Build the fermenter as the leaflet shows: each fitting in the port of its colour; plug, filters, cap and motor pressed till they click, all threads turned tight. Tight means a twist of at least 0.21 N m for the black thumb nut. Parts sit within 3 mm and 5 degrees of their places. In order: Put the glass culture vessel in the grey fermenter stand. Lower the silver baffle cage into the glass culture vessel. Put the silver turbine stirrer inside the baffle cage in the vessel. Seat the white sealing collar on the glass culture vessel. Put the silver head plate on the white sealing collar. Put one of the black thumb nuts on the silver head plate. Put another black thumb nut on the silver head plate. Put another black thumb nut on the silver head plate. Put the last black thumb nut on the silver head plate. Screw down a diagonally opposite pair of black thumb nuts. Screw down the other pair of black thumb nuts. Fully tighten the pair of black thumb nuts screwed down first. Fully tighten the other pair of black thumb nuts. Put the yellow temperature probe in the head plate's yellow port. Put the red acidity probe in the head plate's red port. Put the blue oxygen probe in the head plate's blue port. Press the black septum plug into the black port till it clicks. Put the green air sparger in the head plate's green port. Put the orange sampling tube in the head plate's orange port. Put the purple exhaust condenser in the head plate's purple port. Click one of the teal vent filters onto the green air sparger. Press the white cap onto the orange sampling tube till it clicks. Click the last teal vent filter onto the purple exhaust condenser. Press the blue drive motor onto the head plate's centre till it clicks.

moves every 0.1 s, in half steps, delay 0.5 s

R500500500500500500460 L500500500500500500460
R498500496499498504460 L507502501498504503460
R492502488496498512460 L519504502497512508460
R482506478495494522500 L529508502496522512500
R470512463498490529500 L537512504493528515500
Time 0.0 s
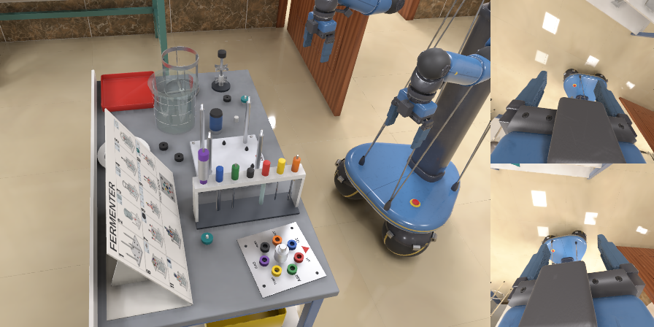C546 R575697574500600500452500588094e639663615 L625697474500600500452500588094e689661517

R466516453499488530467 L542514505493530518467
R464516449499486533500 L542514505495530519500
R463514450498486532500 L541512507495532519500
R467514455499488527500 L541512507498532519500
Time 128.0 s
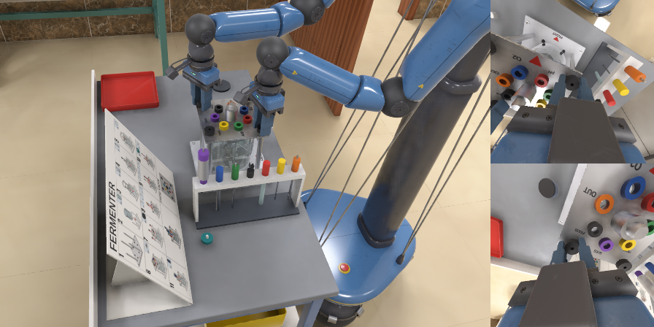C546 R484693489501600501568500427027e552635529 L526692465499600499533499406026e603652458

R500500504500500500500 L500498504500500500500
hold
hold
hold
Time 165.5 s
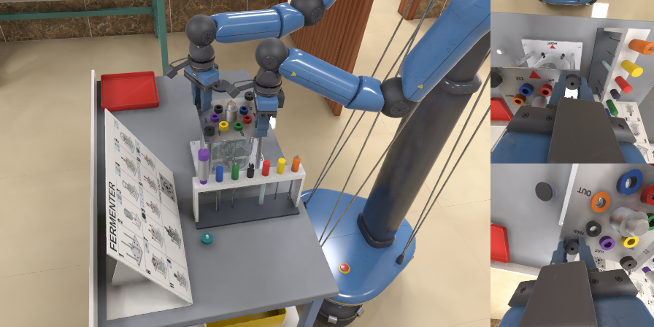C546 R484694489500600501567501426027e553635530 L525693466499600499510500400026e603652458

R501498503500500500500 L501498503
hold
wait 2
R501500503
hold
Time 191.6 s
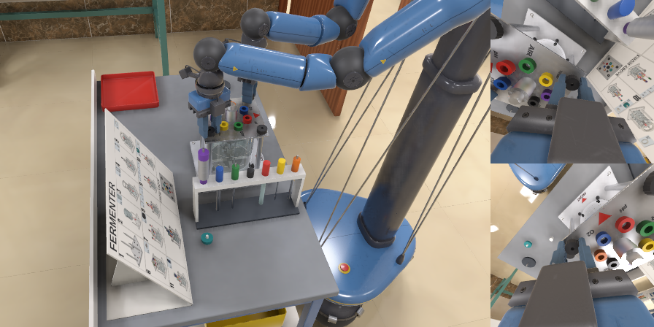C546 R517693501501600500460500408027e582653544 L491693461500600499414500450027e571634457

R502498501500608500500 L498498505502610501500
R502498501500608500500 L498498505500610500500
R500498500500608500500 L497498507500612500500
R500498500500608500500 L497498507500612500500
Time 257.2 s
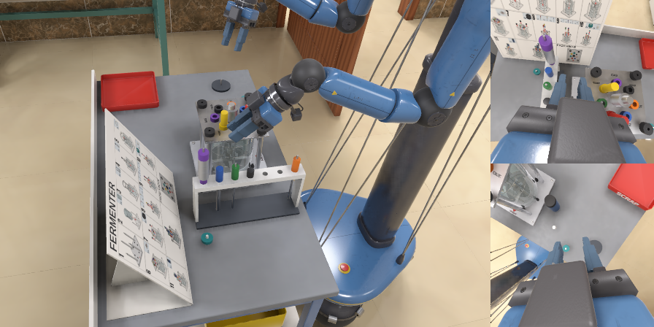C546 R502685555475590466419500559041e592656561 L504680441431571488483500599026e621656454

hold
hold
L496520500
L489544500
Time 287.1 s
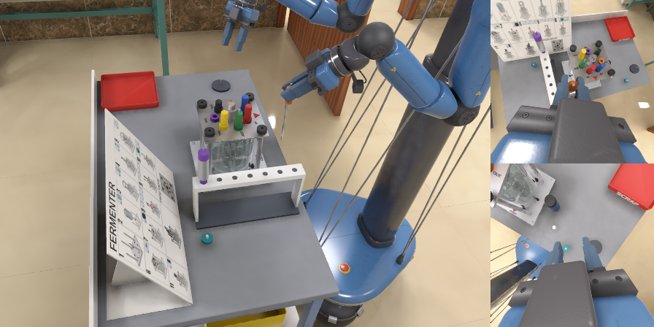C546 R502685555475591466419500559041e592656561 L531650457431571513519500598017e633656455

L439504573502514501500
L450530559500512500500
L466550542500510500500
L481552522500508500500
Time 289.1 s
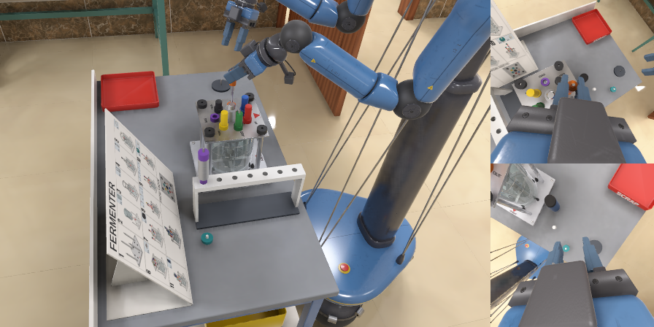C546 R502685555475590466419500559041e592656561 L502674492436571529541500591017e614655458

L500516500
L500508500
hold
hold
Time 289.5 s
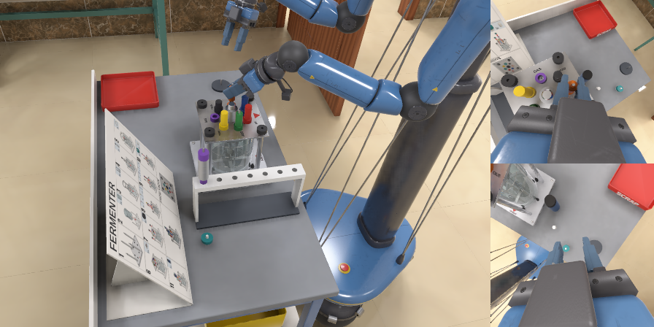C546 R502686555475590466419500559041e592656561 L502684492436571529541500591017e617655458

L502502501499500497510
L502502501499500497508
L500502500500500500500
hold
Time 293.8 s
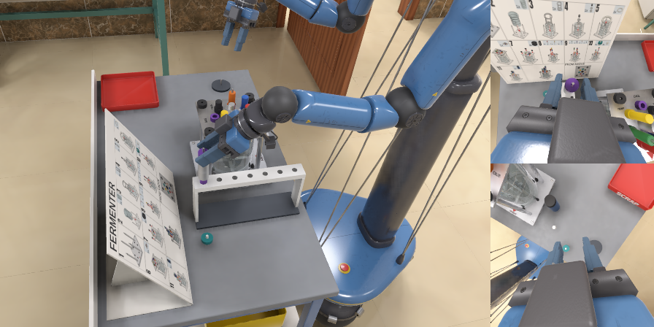C546 R502686555475591466419500559041e592656561 L487681427429570501501499600038e605653448

hold
hold
hold
hold
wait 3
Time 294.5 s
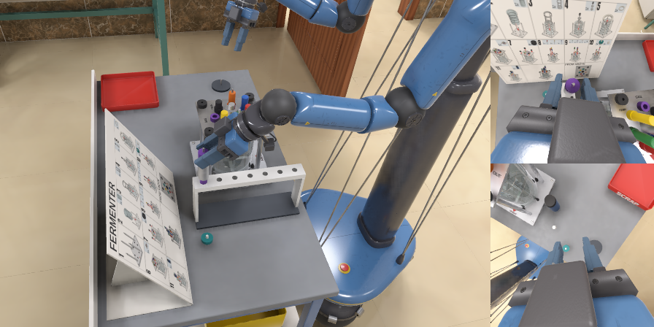C546 R502686555475590466419500559041e592656561 L487682427429570501501499600035e605653448

L500472500
L500446504
L502436521
L504436541
L506442566
L507452587
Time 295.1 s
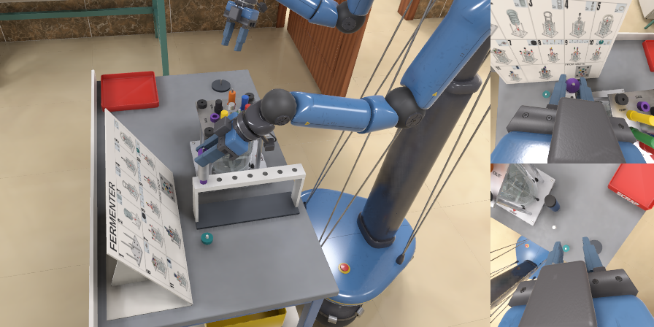C546 R502686555475590466419500559041e592656561 L487682427429570501501500600025e605653448

L508460595
L509466598
L508474600
L509484598
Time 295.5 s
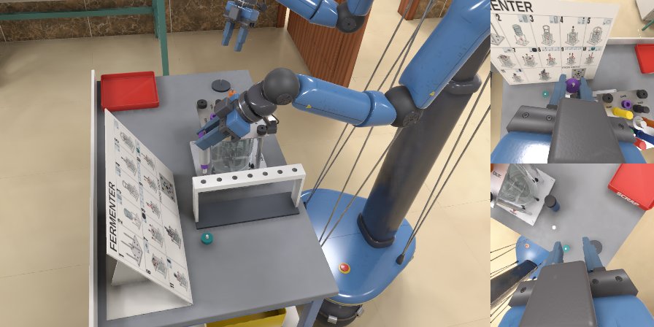C546 R502686555475591466419500559041e592656561 L487668433429570501501500600025e603652449

L508496589
L506508579
L505516557
L504516535
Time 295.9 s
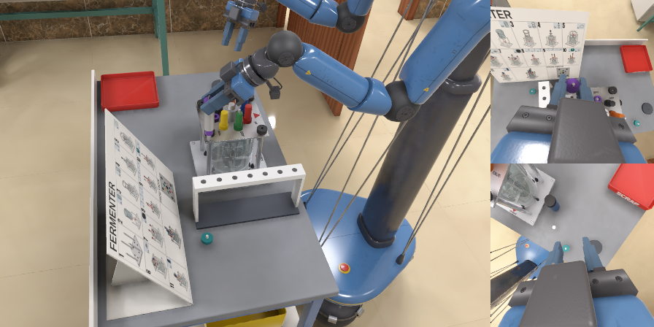C546 R502686555475591466419500559041e592656561 L489661452429570501501500600025e603652454

L503510517
hold
hold
hold
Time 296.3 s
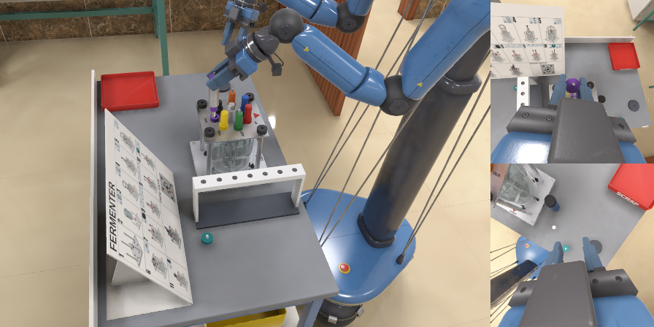C546 R502686555475591466419500559041e592656561 L491660473429570501501500600025e604652460

L500510500
L501518498
L501518498
L500512500
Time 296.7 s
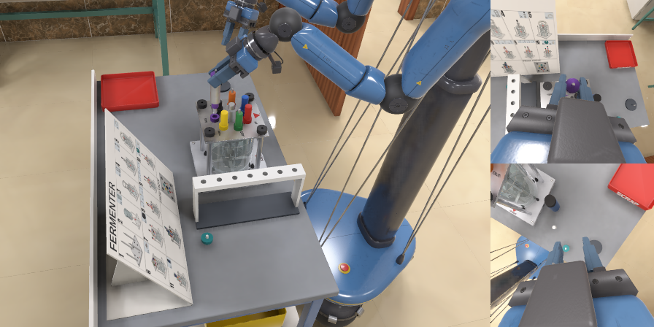C546 R502686555475590466419500559041e592656561 L491662477429570501501500600025e604653460

L502506501
hold
hold
hold
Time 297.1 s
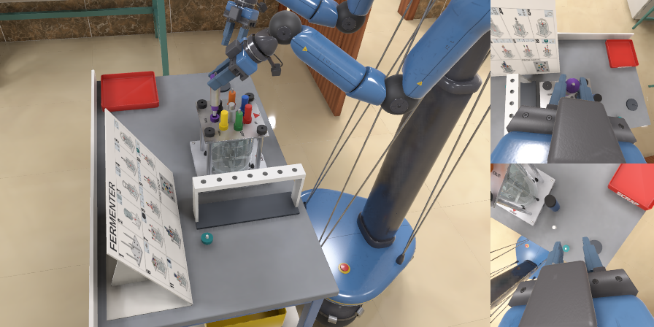C546 R502686555475590466419500559041e592656561 L491665476429570501501500600025e606653460

L500508500
L500518500
L501520498
L503514499
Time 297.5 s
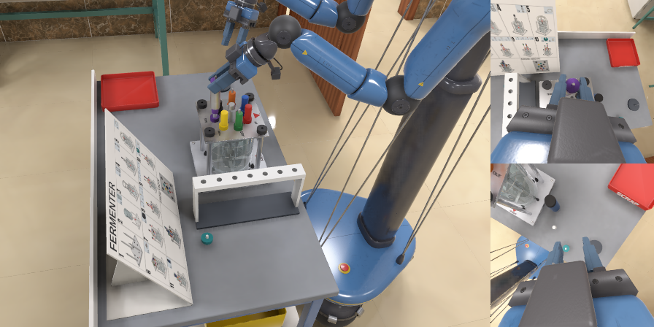C546 R502686555475590466419500559041e592656561 L491667476429570501501499600025e606653460

L502506501
hold
hold
L500502500502500501511
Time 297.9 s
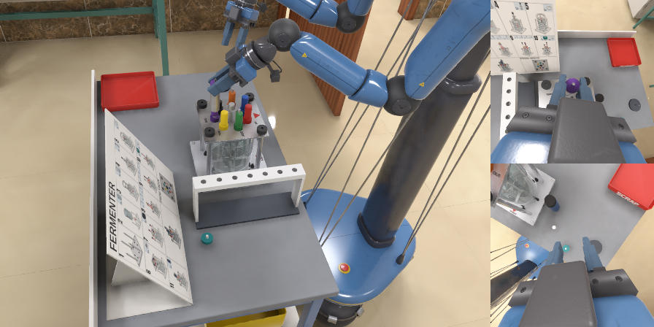C546 R502686555475590466419500559041e592656561 L491669476429570501501500600025e607653460

hold
hold
hold
hold
hold
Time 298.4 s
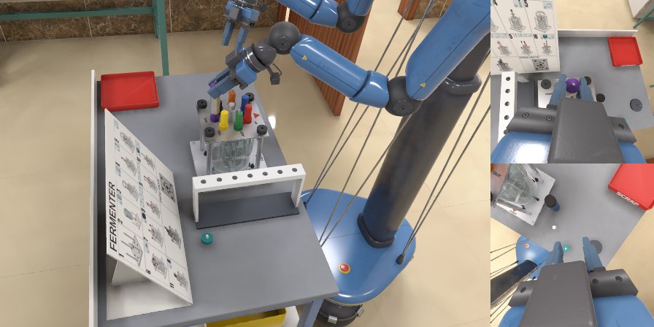C546 R502686555475590466419500559041e592656561 L491670476429570501501500600025e607653460

L500498500
hold
hold
hold
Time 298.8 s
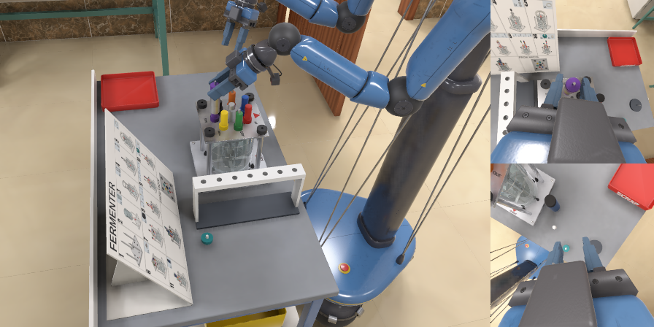C546 R502686555475590466419500559041e592656561 L491671476429570501501499600036e608653459

hold
L506474501500500500508
L512450497
L511440485499500497500
L506444468500498496500
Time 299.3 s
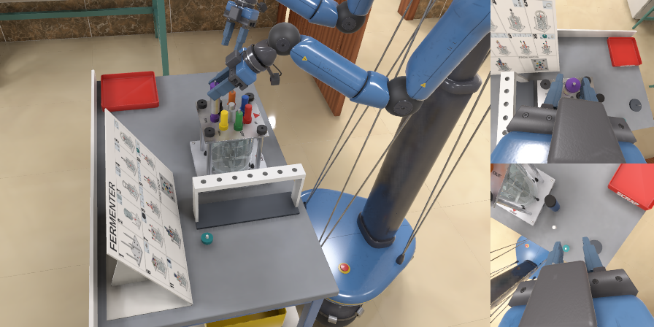C546 R502685555475590466419500559041e592656561 L491671476429570501501499600036e607653459

L505470445500496496500
L507502426500496496500
L507532416500496496500
L508548414500496496500
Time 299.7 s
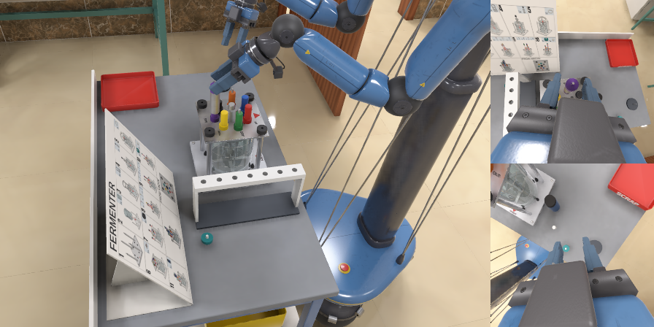C546 R502686555475590466419500559041e592656561 L493664476429570501501499600044e607653459

L508558414499496493500
L509562416499496493500
L508562418500496496500
L507562420500496496500
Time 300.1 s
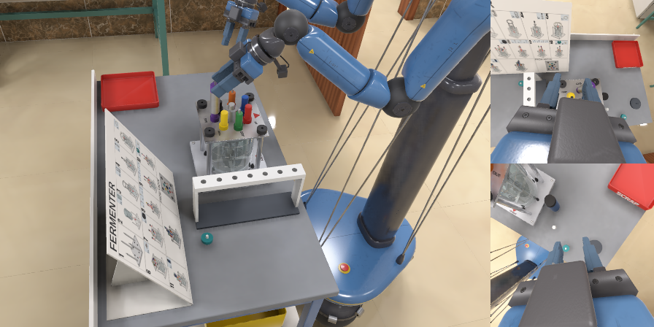C546 R502686555475590466419500559041e592656561 L494660463431573500498499600044e605653457

L508564418501496494500
L508564418501496494500
L509562421498496495500
L509564421498496495500
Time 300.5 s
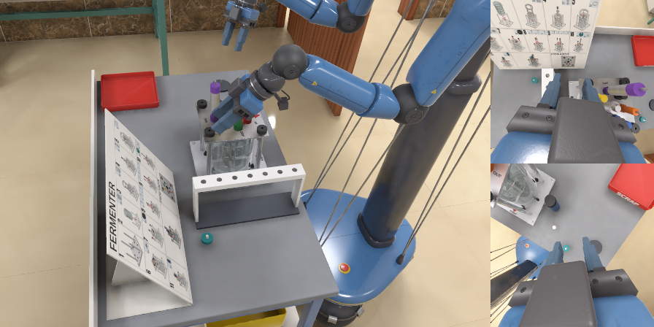C546 R502685555475590466419500559041e592656561 L496675441435576498495499600044e610654452

L508570427501494494500
L506576437501494494500
L506588457500496496500
L503594477500496496500
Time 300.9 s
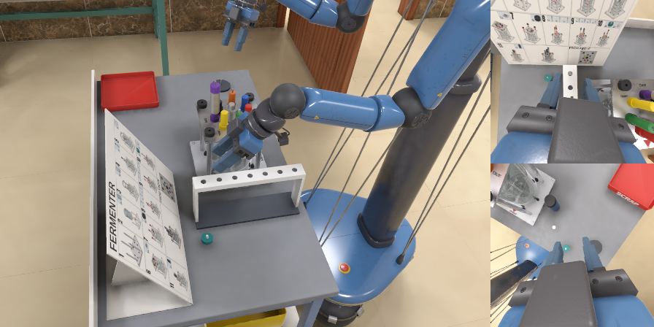C546 R502686555475590466419500559041e592656561 L497687426438579497493499600044e610654449

L503590488500496496500
L503578493500496496500
L502560496500498496500
L501540498
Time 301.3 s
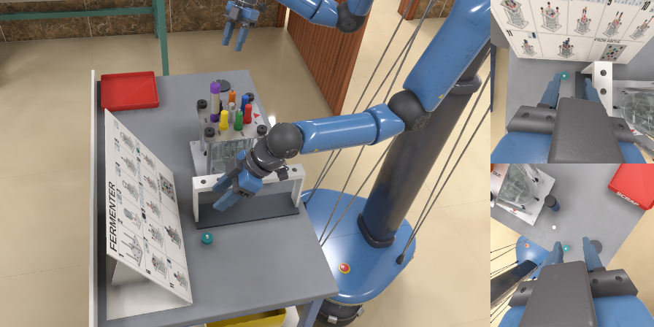C546 R502685555475590466419500559041e592656561 L499704411442581495490499599044e607653445

L500518500
hold
hold
hold
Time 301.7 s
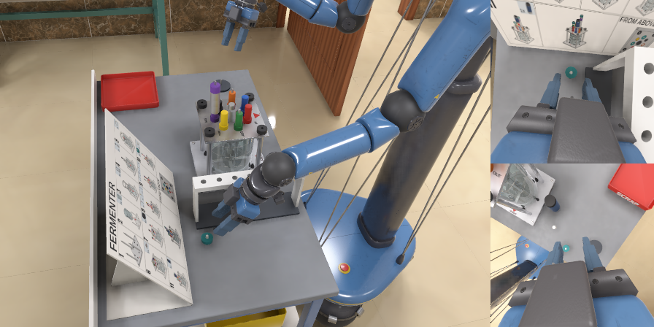C546 R502686555475590466419500559041e592656561 L499723408445583493487499599044e603651442

L500500500
L494508499498498499500
L486520498
L477532497
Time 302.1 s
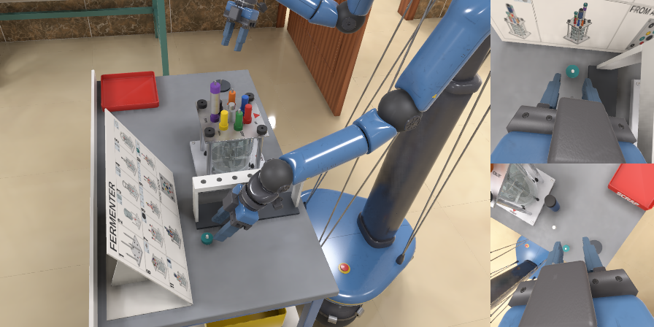C546 R502686555475590466419500559041e592656561 L499727408445583493487499599044e600650442

L473538497501500498500
L477534497
L484524497
L492514499
hold
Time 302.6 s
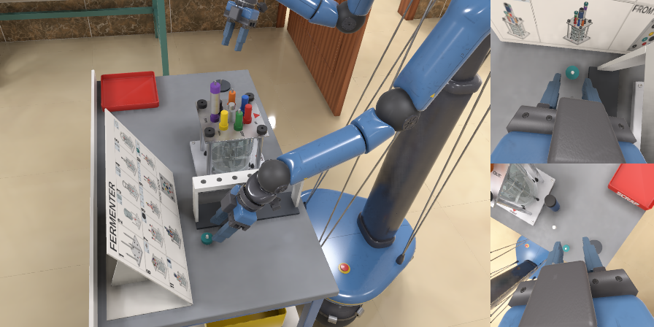C546 R502685555475590466419500559041e592656561 L497730407446584492486500599044e595648440

hold
hold
hold
L500500500500500500460
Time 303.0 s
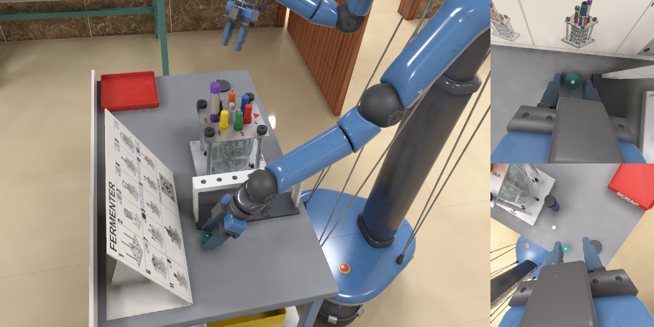C546 R502686555475591466419500559041e592656561 L492737407446584493486500599044e585642436

L500500500500500500460
L500498500500500500460
hold
L502500501500500500470
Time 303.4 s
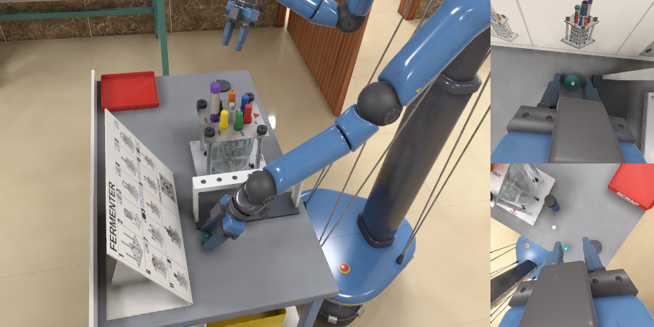C546 R502685555475590466419500559041e592656561 L493737407446584493486500599044e585642436

hold
hold
hold
hold
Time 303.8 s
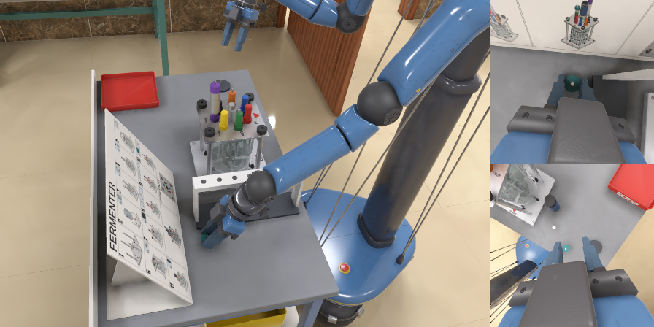C546 R502686555475590466419500559041e592656561 L492737407446584493486500599029e585643436

hold
L498474499
L500444500
L502418505
L504402511
L504396515
L505398522
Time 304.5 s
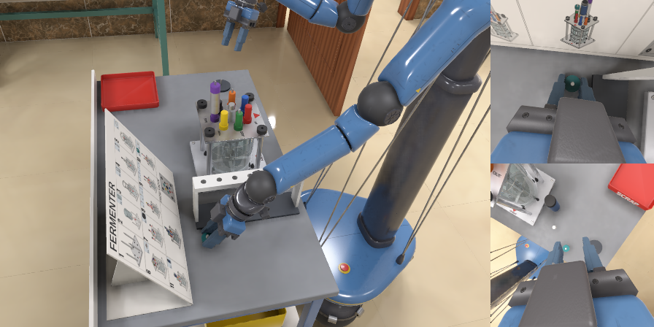C546 R502686555475590466419500559041e592656561 L493736407446584493486500599029e587644437

L507404538
L514412552
L517424569
L521436581
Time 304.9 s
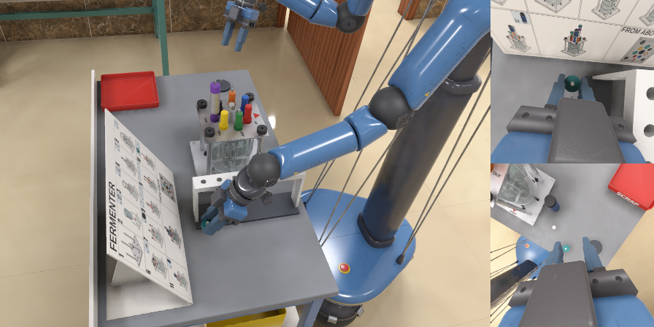C546 R502685555475590466419500559041e592656561 L493717408446584492486500599029e598650442

L524444589
L525448592
L523450591
L523452591
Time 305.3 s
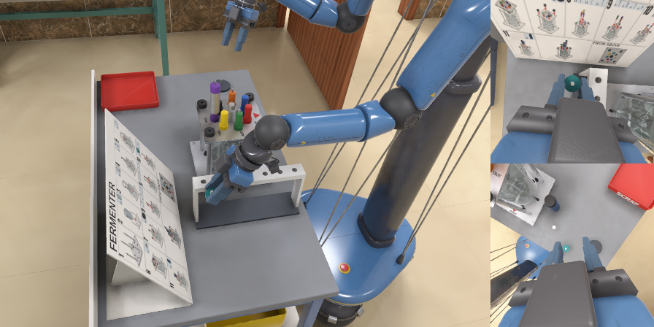C546 R502686555475591466419500559041e592656561 L496697417446584492486500599029e604652447

L524454594
L524456594
L523468587
L521480580501502498500
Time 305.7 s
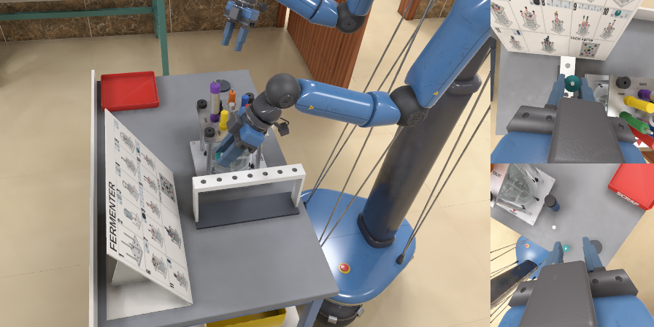C546 R502685555475590466419500559041e592656561 L500686434446584492486500599029e609654451

L516492562
L512502542
L505504522
hold
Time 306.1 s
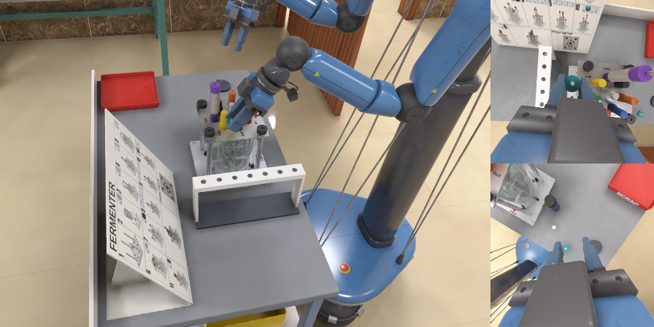C546 R502686555475591466419500559041e592656561 L505675454446584492486500599029e612655455

hold
hold
L500508500
L500516500
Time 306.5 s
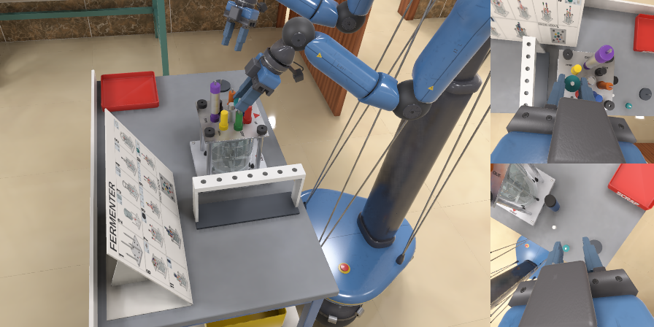C546 R502686555475590466419500559041e592656561 L509673469447584493487500599029e613655458

L500516500
L501512498
hold
L500502500
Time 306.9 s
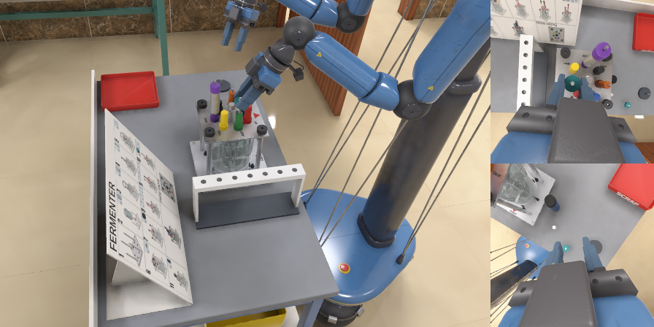C546 R502686555475590466419500559041e592656561 L509674469447584493487500599029e613655458

hold
hold
hold
L500504500
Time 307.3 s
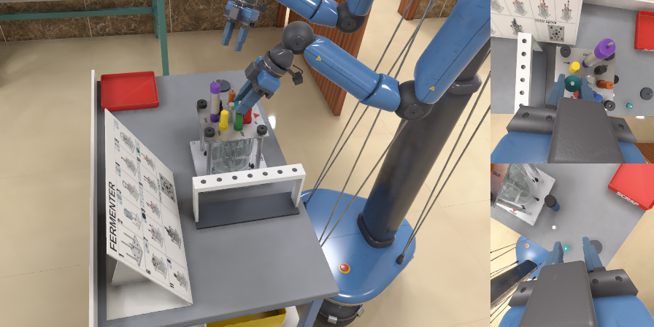C546 R502686555475590466419500559041e592656561 L509677469447584493487500599029e614655458

L500510500
L500510500
L502512501
L500514500
L500516500
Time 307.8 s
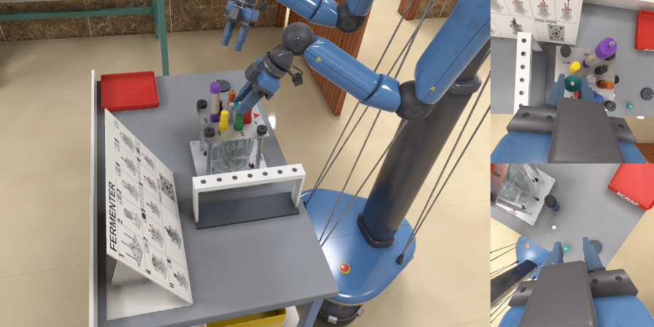C546 R502686555475590466419500559041e592656561 L509677469447584493487500599029e614655458

L500518500
hold
L501520498
hold
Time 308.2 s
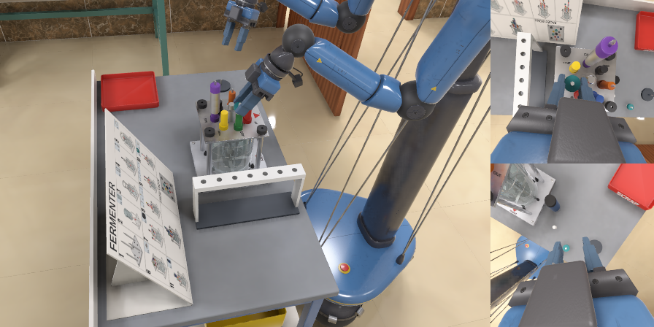C546 R502685555475590466419500559041e592656561 L509678469446584493487500599029e615655458

hold
L500512500499500497511
L500506500
hold
hold
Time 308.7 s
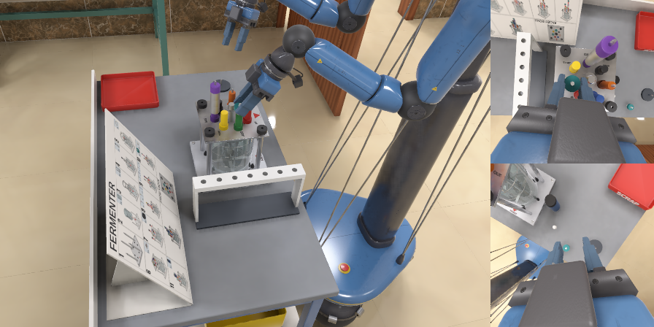C546 R503685555475590466419500559041e592656561 L509678469445583493487500599029e615655458

hold
hold
hold
hold
hold
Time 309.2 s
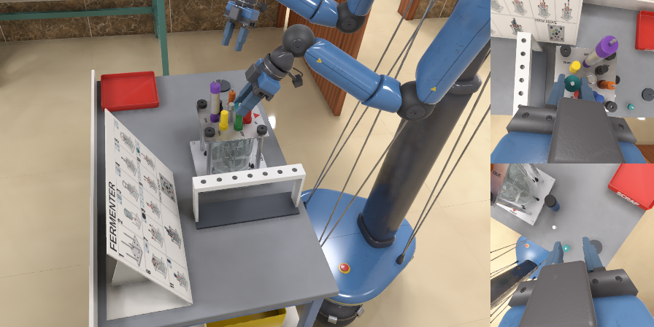C546 R502686555475590466419500559041e592656561 L509678469446584492487500599029e615655458

R505520489503506499490 L512480499
R511542476503514497500 L523460493501502498500
R518560464503522497500 L527462473501510498500
R521572457503526497500 L530476448500518496500
R521578453504526495500 L533494425501522494500
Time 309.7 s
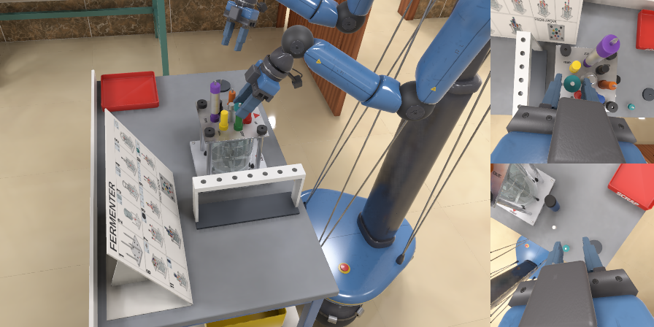C546 R502685555475590466419500559041e592656561 L509679469446584492487501599040e615655458

R521580453504526495500 L537512413501524494500
R520582454504528495500 L537522412500526496500
R521580457504528495500 L537524412498526495500
R520570461504524495500 L537526412498524495500
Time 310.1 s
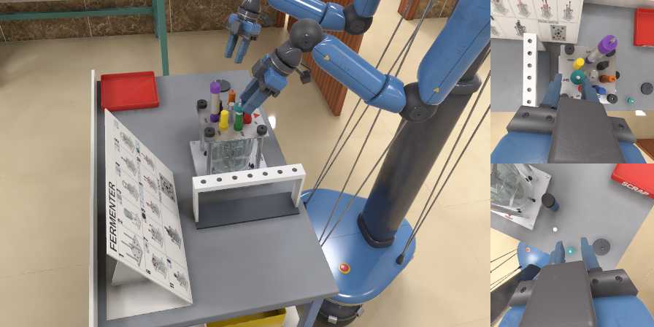C546 R505696549473592471427500569030e598656560 L514672465447585496492500600040e616655457

R518560464502520496500 L537528412499524493500
R512546473501516498500 L540528411499526493500
R508532482501510498500 L537526412498526495500
R504516491501504498500 L534524419496522494500
